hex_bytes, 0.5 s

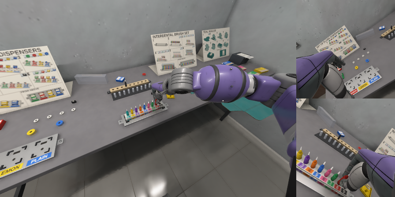R 43 370 364, -3 100 6, -42 -7 91, 1, tips 15 36 124, 16 57 125, 7 45 63, -10 43 55. L -439 119 6, 0 100 0, 43 0 -90, 96, tips 15 12 123, 21 -106 124, 4 -106 125, -13 -107 122. Base. Head -25 45. Camera 441, 0 70 71, 100 0 0

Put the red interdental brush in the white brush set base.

8027E98DA800800800FFF800800800800800800800800800800800800800800800800800800000800800800800800800800800800800800800800800800800800
